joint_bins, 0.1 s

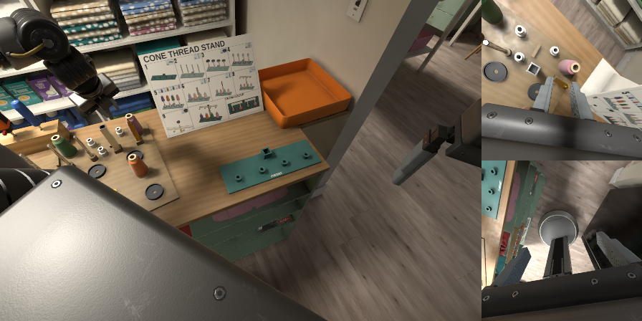R joints 131 24 -91 130 -75 39 -159, 362 -136 1269, 0 0 -100, 0 -100 0, 110. L joints 126 92 -126 108 -80 -23 3, 385 662 1048, 25 30 -92, 96 -22 19, 28. Torso joints 842. Base. Head 29 54. Camera 114 36 1528, 51 29 -81, 49 -87 0

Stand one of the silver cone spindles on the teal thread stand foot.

128 128 128 128 128 128 128 255 107 142 147 130 138 126 95 65 128 128 128 128 128 128
